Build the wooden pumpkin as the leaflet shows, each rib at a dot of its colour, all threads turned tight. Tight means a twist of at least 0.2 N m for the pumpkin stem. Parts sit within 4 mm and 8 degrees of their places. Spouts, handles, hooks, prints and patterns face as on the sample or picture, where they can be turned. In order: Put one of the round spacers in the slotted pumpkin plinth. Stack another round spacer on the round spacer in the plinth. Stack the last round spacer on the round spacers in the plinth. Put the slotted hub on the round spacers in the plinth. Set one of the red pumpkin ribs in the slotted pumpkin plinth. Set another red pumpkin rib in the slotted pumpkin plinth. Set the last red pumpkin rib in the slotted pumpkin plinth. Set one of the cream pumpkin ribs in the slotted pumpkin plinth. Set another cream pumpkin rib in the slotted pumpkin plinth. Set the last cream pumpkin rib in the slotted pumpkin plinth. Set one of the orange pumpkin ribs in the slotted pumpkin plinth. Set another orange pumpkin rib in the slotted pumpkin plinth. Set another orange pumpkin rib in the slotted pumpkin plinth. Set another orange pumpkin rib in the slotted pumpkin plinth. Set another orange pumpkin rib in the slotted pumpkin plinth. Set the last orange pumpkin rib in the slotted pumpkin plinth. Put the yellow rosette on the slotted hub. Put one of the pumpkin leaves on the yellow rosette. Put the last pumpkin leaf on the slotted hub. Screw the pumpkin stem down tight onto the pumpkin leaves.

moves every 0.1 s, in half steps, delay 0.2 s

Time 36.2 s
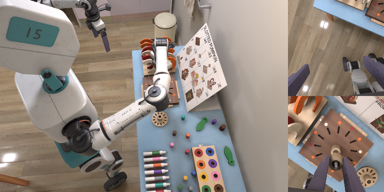C560 R510747418500600500556500417029e503671344 L429714458500600500557500418128e359664480

R500554500
R500538500
R500518500
hold
hold
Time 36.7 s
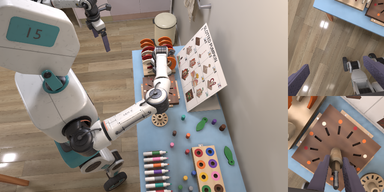C560 R511760418500600500556500417029e503678344 L429714458500600500557500418128e359664480

R500502500500500500518
hold
hold
hold
hold
hold
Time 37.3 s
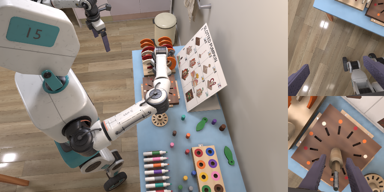C560 R510760418500600500556500417047e503678344 L429714458500600500557500418128e359664480

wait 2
R500478500
R500454500
R500430500
R501412498
R499402494499500502500
R498408483
